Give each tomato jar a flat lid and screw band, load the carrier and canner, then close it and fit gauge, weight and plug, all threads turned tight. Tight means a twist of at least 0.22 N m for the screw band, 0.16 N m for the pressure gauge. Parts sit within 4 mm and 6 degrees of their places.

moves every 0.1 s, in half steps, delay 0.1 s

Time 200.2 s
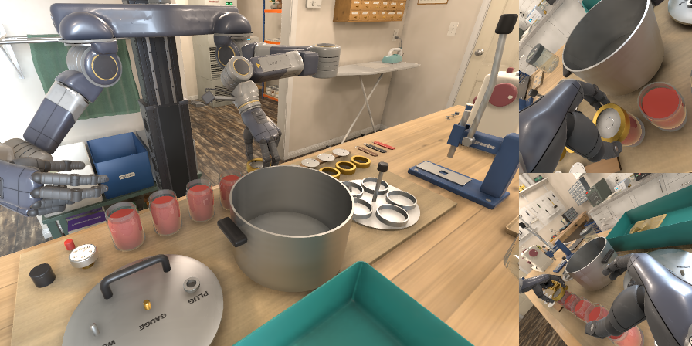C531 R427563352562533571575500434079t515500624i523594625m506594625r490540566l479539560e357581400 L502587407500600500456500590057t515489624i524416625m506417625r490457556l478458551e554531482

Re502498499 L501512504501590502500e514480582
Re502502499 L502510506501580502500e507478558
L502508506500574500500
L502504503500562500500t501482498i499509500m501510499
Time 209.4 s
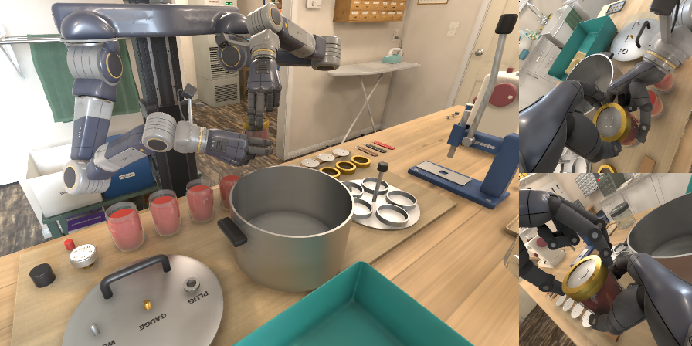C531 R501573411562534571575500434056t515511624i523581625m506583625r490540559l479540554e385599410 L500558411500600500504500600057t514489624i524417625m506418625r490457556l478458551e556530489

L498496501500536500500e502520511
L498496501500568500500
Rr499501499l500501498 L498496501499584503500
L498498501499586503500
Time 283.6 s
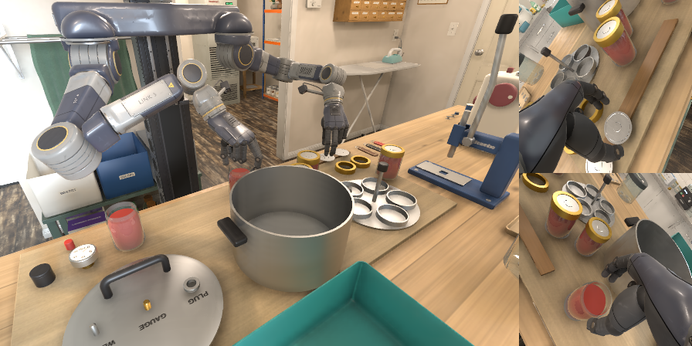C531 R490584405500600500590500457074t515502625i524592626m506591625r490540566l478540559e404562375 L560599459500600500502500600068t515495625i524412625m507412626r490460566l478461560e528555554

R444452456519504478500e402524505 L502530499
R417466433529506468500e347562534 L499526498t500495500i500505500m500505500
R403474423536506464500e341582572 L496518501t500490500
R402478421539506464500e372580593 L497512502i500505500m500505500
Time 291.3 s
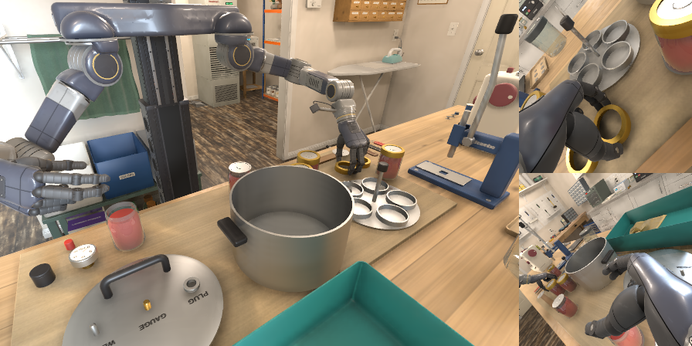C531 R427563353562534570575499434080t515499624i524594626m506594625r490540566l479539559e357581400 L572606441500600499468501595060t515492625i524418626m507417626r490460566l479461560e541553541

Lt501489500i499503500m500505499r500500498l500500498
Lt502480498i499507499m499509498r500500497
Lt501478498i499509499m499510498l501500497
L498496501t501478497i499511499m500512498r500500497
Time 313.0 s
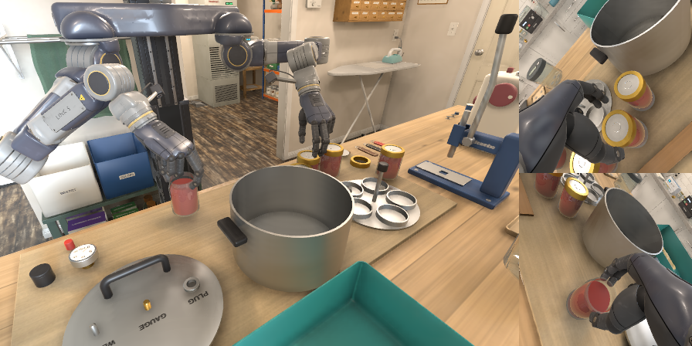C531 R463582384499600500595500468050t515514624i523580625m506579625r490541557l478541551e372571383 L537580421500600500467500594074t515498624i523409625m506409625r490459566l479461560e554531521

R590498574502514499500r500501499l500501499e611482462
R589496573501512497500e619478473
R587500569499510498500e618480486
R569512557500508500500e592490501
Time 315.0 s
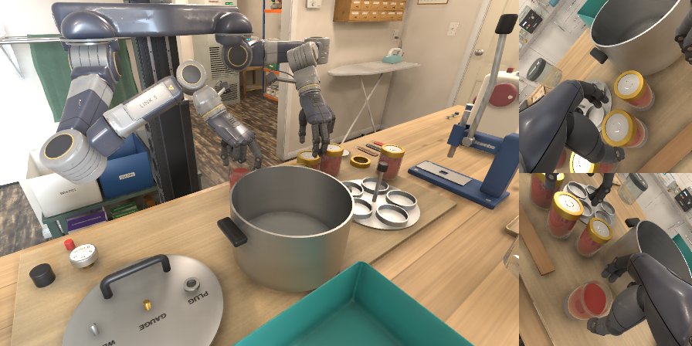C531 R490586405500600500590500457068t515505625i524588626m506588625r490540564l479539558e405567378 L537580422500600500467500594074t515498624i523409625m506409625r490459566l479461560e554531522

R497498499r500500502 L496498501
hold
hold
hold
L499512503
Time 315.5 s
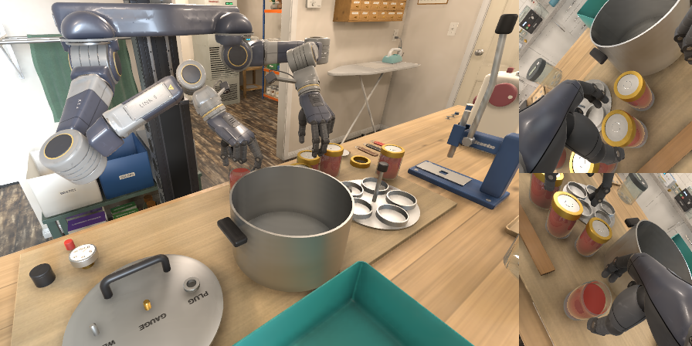C531 R490586405500600500590500457068t515505625i524588626m506588625r490540565l478539560e405567378 L537580422500600500467500594074t515498624i523409625m506409625r490459566l479461560e554531521

L501528504499502498500
L501532504
R497498502 L499528503t500496500i500505500m500504500
L498520501t500488500i500512500m500512500
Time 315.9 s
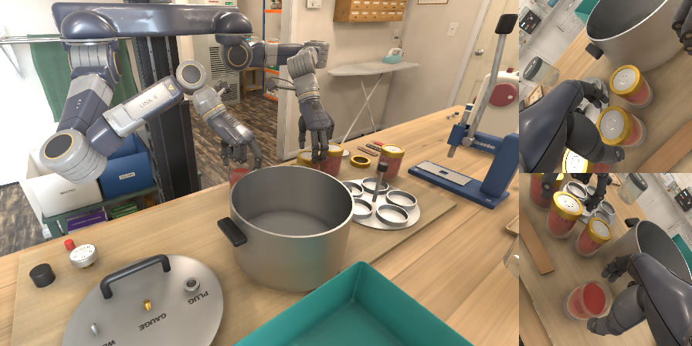C531 R490586405500600500590500457068t515505625i524588626m506588625r490540565l478539560e405567378 L537587422500600500468500595073t515497624i523410625m506410625r490459566l479461560e553535522

L498514501i500512500m500512500
Lt500489500i500512500m500512500
Lt501495500i500502500m500501500l500500499
L497502502t501483499i499506500m500505499r500500498l500500498
Lt502472496i499511499m500510497r500500497l500500497
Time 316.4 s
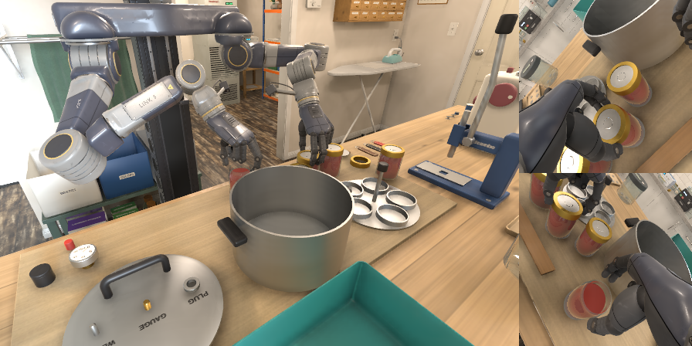C531 R490586405500600500590500457068t515505625i524588626m506588625r490540565l478539560e405567378 L537588422500600500468501595060t515492625i524417626m506417625r490459566l479461559e553536523

Lt502470495i499514498m500513497r500500497
Lt502469495i499516498m500515497r500500497l501500497
Lr500500497
L498496501l501499498e502488499
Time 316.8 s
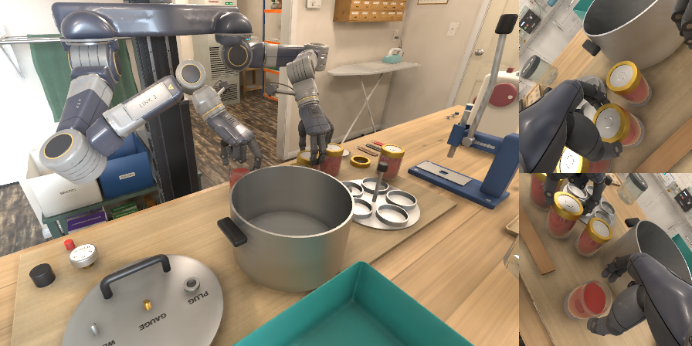C531 R490586405500600500590500457068t515505625i524588626m506588625r490540565l478539560e405567378 L537588422500600500468500595057t515490624i524418625m507418625r490459562l479461556e553536523

L496470501r500500497l500500498
R498494501t500495500i500505500m500505500 L493434500500504500500
R497472502501500497500t500494500i500506500m500506500 L487400499500512500500t503469494r500499497l500500498
R496450501507502493500 L481384496500520500500e501448494
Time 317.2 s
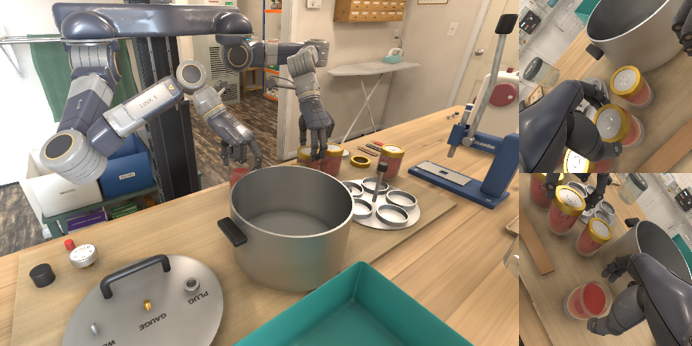C531 R490585405500600500590500457073t515503625i524591626m507591625r490540565l478539560e406566377 L537579422500600500470500595057t515490625i524418625m507418625r490460559l479460554e553529522

R497448495527506472500 L467394491500536500500e503460486
R497460488547508455500m500501500 L455418487500552500500r499499499l500499499e506484477
R494472484558510447500 L443454483500568500500e511514462
R497480485565512447500 L433482479500580500500e514532445
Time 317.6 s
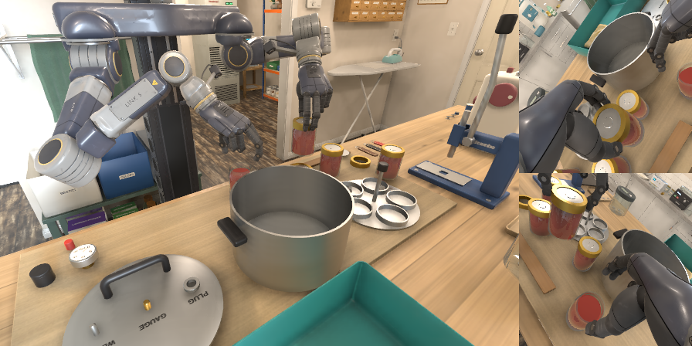C531 R491575404524594524587490452080t515499625i524594626m507594625r490540565l478539560e393579384 L529559420501600500501500600057t515490624i524418625m507418625r490458557l479459552e554525517

R501484487570512453500 L429496480501586502500i498516498r500499499l500499499e515542432
R504486488572512459500 L430496482501586502500e512534417
R505488489573512466500 L433496482500586500500e505524410
R506492494569510473500 L433496482500584500500e499516405
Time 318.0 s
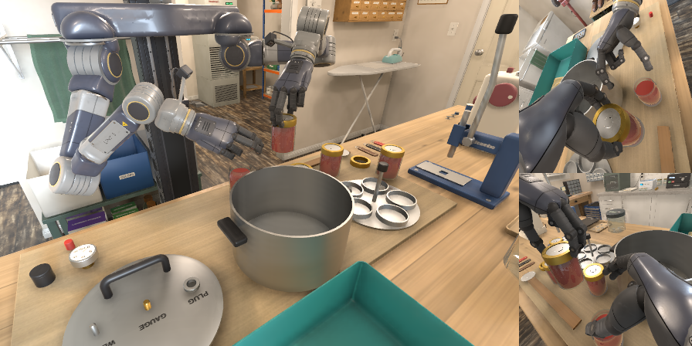C531 R493570402555557561578491438080t515499625i524594626m507594625r490540565l478539560e385596405 L514558415500600500561500579057t515490624i524418625m507418625r490457556l478458551e557532500

R513502513542506487500 L438496483500574500500e493512406
R523512531514502496500 L451496487498560501500e489508423
R529516540 L472496494498536501500e492502455
R531516542t500503500i500497500m500496500
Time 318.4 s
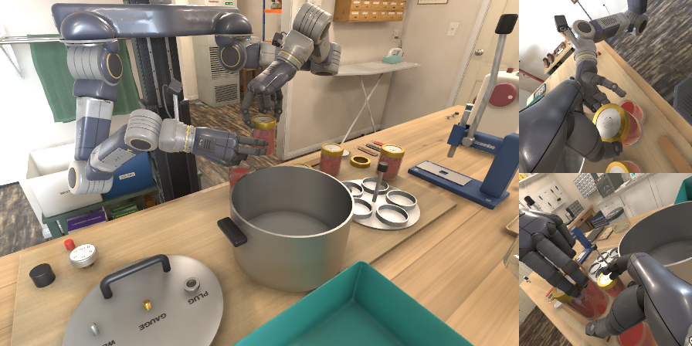C531 R497570406562534571575500434080t515499625i524594626m507594625r490540565l478539560e387600413 L503558412500600500592501539057t515490624i524418625m507417625r490457556l478458551e555534485

R526516535t500511500i500489500m500488500 L499498503
R519512526i500489500m500488500
R509504513t500510500i500489500m500488500
Rt500509500i500496500m500499500
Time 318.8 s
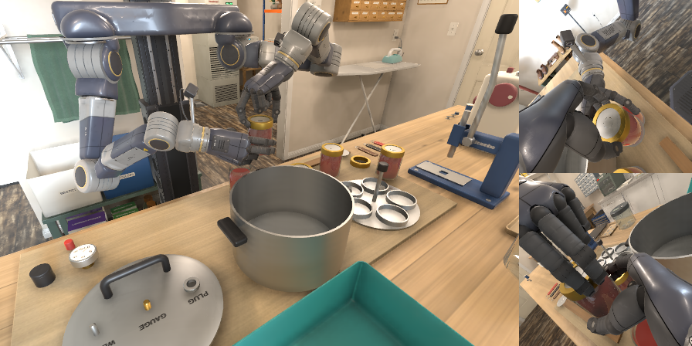C531 R503573412562534571575500434060t515508625i524583626m507583625r490540565l478539560e389600415 L503558412499600499593501537057t515490624i524418625m507418625r490457556l478458551e555534485

R497500502t500499500i500500499m500499500
Rt500510500i499496500m500494499r500500499l501500499 L497496502
Rt501521498i499489499m499488497r500500497l501500497
Rt502529495i499486498m499485496
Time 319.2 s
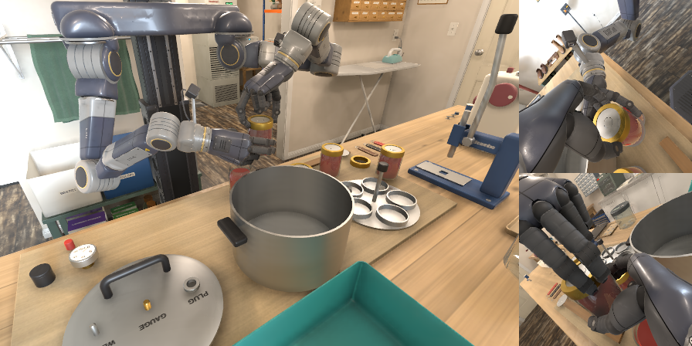C531 R503574412562534571575500434058t515509625i524582625m507582625r490540565l479539559e389600415 L502558412500600500593500537057t515490624i524418625m507418625r490457556l478458551e555534485

Ri499487498r500500497l501500497
Rt502530495i499485498m500484497r500500497l501501497
hold
Rr500500497l500500498
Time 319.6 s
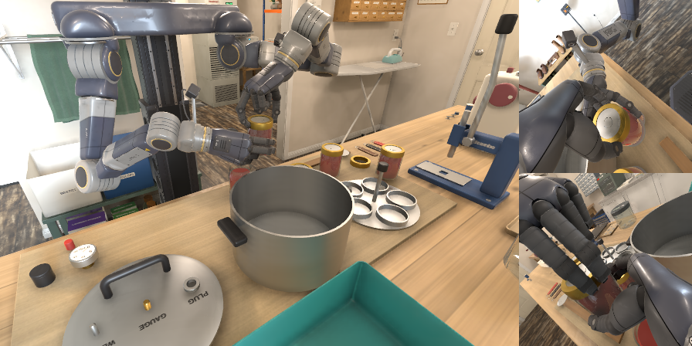C531 R503574412562534571575500434056t515510625i524581625m506581625r491540561l479540555e389600415 L502558412499600500593501537057t515490624i524418625m507418625r490457556l478458551e555534485

Rt501530495l500500498
Rr499501497l500500498
hold
R499498503
Rr500501499l500501499
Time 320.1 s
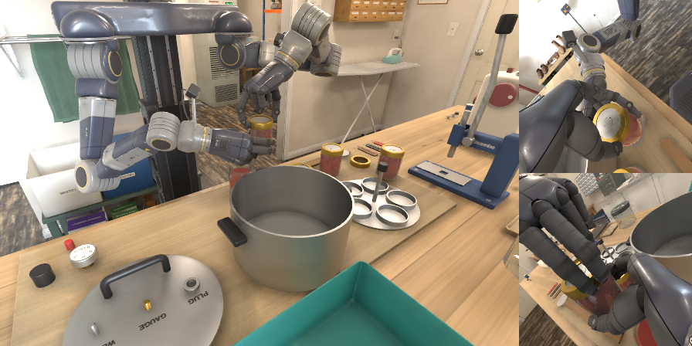C531 R503574412562534571575500434056t515510625i524581625m506581625r490541557l479540552e389600415 L502558412499600500593501537057t515490624i524418625m507418625r490457556l478458551e555534485

hold
hold
Rr500501499l500501499 L498496501500508500500
L498496501500518500500
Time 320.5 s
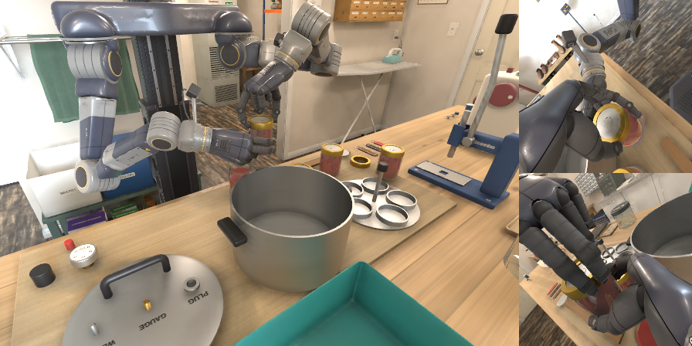C531 R503573413562534571575500434056t515510625i524581625m506581625r490542556l478541551e389600415 L503558412500600500594500535057t516490625i524418625m507418625r490457556l478458551e555534484

L496496501500522500500
R497500502 L496498501500520500500t499470495
L497496502500512500500
Lt496470494
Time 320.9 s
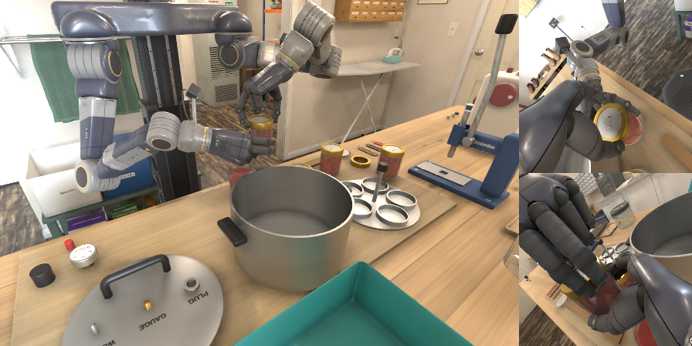C531 R503574413562534570575500434056t516509625i524580625m506581625r490542556l478542551e389601415 L502558412500600500597500523057t519490625i523418625m506418625r490457556l478458551e554535481

hold
L498496501500502500500
Lt495470494
L497498502500504500500
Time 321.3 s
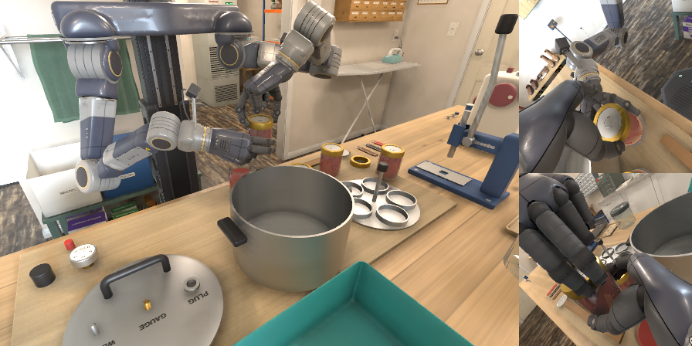C531 R503574413562534570575500434056t516509625i524580625m506581625r490542556l478542551e389601416 L503558412500600500597500523057t519490625i523417625m506418625r490457556l478458551e554535481

Rt499530495i499487499m500486497 L497496502500510500500t494470494
L497496502500514500500
hold
L498496501500506500500t493470494
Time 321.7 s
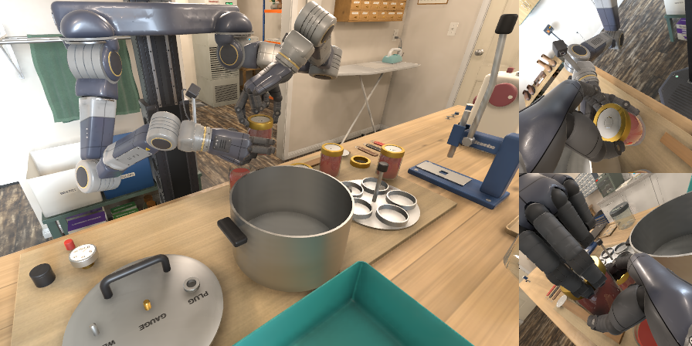C531 R503574412563534570575500433056t516509625i524580625m506581625r490542556l478542551e389601416 L502558412499600500598501518057t518490625i523417625m506418625r490457556l478458551e553535479

hold
Lt492470494i500516498
Rt498523497i499490499m500489498 Lt491471494i500515498m501513497
Rt499508500i500497500m500496500 L498496504499498498500t490474495i500514498m501512497
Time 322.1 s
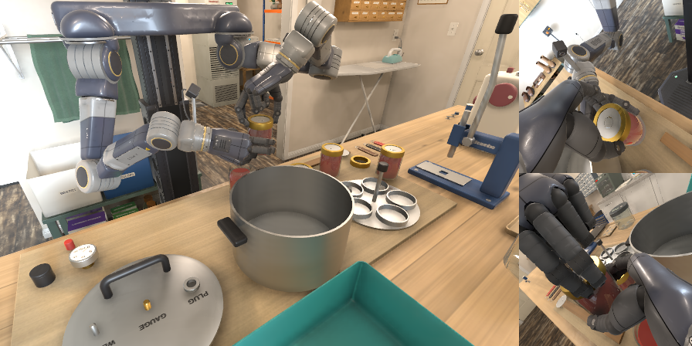C531 R503574412563534570574500433056t517509625i524580625m506581625r490542556l478542551e389601416 L503558412499600500599501517057t518490625i523417625m506418625r490457556l478458551e553535479

Rt500499500i500501500m500501500 L498496504499494498500t490475496i500513499m501511498
Rt500498500i500502500m500502500 L497496502500496500500t491477496i500512499m501511498
R496498501t499497500i500503500m500503500 Lt496478497
R489492491t499496500i500504500m500504500e496498483 Lt502479497i499510499
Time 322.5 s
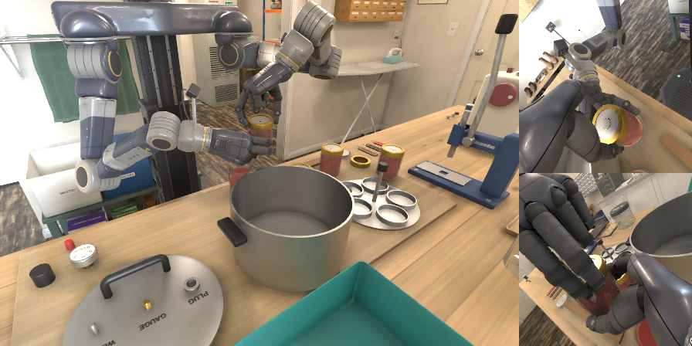C531 R503574413562534571575500434062t517506625i524583625m506583625r490542556l478542551e389601415 L502558412499600500598501521057t507490624i525419625m507417626r490457556l478458551e554535480

R479488480t499491499i500513499m500512500r500500503l500499504e492496481 Lt505479498e502494503
R471484471t499494499i500513499m500512500r500499504l500499503 Lt506480498
R467480469t499496500i500508500m500508500r500498507l501498506 L501494502499498498500t506480498i498509499m499512497
R466480467i500501500m500501500r500499504l500499503 L512476504499486498500
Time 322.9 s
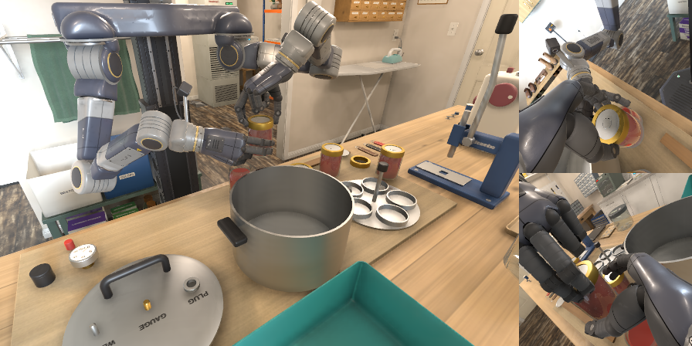C531 R498571407562534571575500434083t516499624i524597625m506596625r490541560l478540555e387600413 L503558412500600500598500521058t511491624i525418625m507417625r490457556l478458551e554535480

R464482464t499500500i500498500r500500504l500500503 L527462508500470500500m499511498e510478537
R446488455i500498500r500500502l500500502 L554476512500446500500e515480569
R423490443m500499500r500500502 L578498516500424500500e516492595
R411490435r500500502 L587510519500414500500e508498603
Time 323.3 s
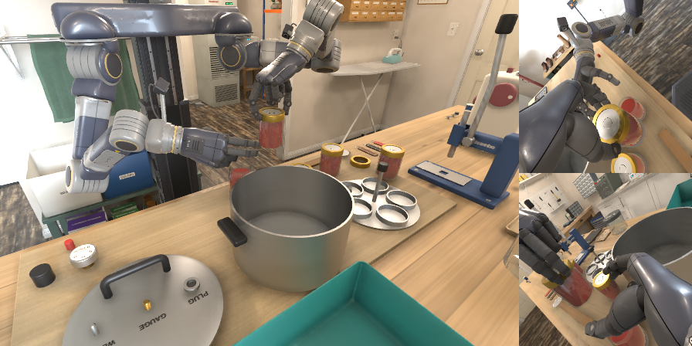C531 R486568396562534571575500434081t515499624i524595625m506595625r490541564l478539558e382599412 L514554413500600500583500556058t512491624i524418625m507417625r490457556l478458551e556531494

R406490431l501500501 L586514517499412498500t503479498e500494594
R402492428r500499501 L588514516499412498500e494492585
R401492427 L585516516500416500500e491488576
R401492427 L569540514500430500500e490496557
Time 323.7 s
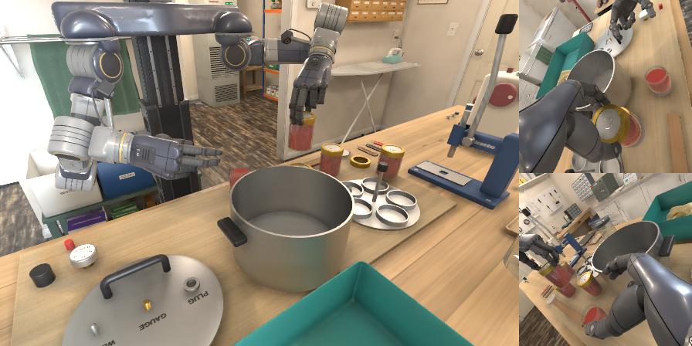C531 R465566381562534571575500434081t515499624i524595625m506594625r490540566l479539559e375596411 L534558417500600500531500595058t513491624i524418625m507418625r490457556l478458551e555530514

R402492428 L552568509499448498500e492512539
R402492428e478488481 L529588504499468498500t503479498m500510498e494532523
R403492427e464466468 L512594504500486500500e494544513
R408490431e457456464 L502582503500494500500e494542506
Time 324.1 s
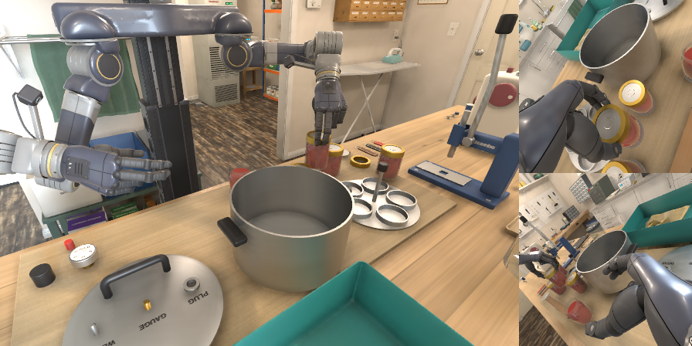C531 R444564364562534571575500434081t515499624i524595625m506594625r490540566l479539559e368591406 L542577418500600500504500600058t514491624i524418625m507418625r490457556l478458551e554536521

R410492437e465460466 L499564503e497532502
R429494451 L498540501
R450494464 L499522503
R474496483 L499512503
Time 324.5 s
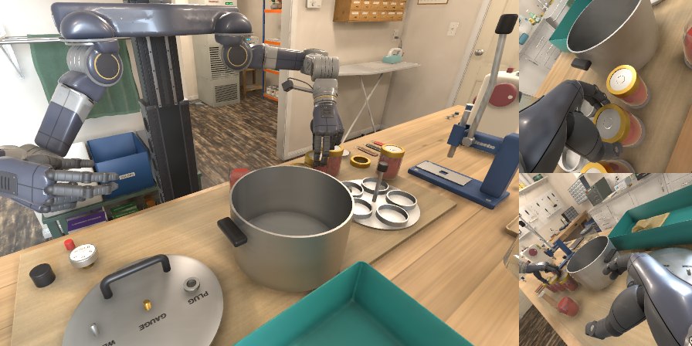C531 R428563353562534571575500434081t515499624i524595625m506594625r490540566l479539559e362584400 L542587418500600500503500600058t515491624i524418625m507418625r490457556l478458551e553542522

L499508503500498500500t501484499i499508500m500508499
L499504503t500495500i500503500m500502500
L499502503502498499500t500501500i500499500m500499500
L499492503t500502500i500498500m500498500
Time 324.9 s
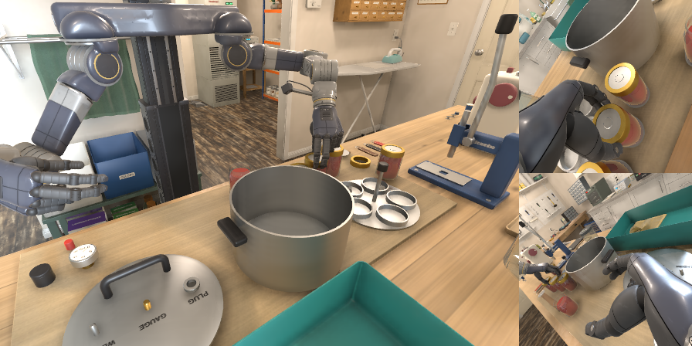C531 R427563352562534571575500434081t515499624i524595625m506594625r490540566l479539559e362584399 L542588418500600499501501600060t515492624i524417625m507417625r490457556l478458551e553542522

L499478503t500503500i500497500m500497500
L501452504t500504500i500496500m500496500
L506436516t500503500i500496500m500496500r500500501l500500501e501468509
L525450548t500501500r500500503l500502504e488480539
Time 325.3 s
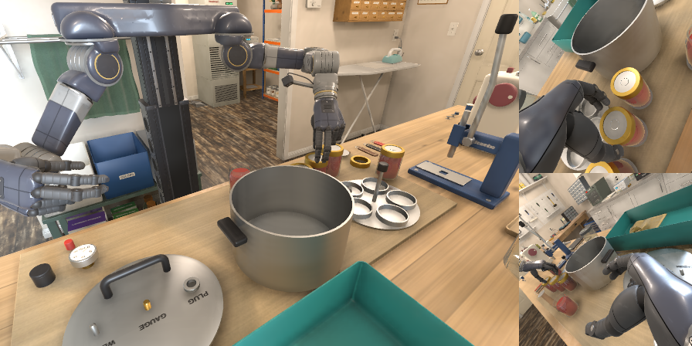C531 R427563352562534571575500434081t515499624i524595625m506594625r490540566l479539559e362584399 L543579419500600500501500600068t515496625i524413625m507413625r490457556l478458551e553538522

L547476582t500499500r500501503l500501503e472502577
L559494600r500502506l501502505e460518584
L562502603i499500500r500501504l500500503e453524582
L563504602r500500504l500500503e453524567
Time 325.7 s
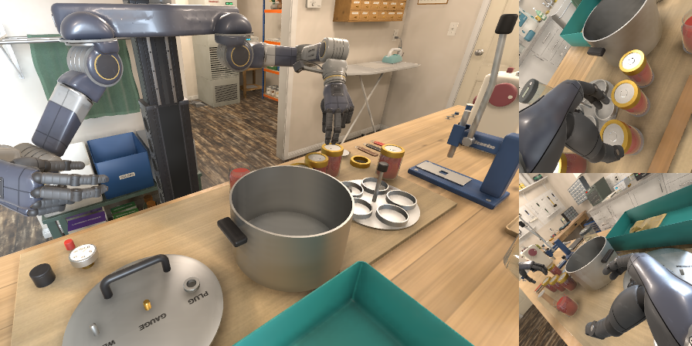C531 R427563352562534571575500434081t515499624i524595625m506594625r490540566l479539559e362584399 L555576439501600499501501600069t515495625i524412625m507412625r490459562l478460556e545540540

L559510600501502502500r500500502l500500502e453524560
L554530592r500500502e456532546
L550552582r500500502l501500501e460538534
L542572570r500500502l501500501e465540523
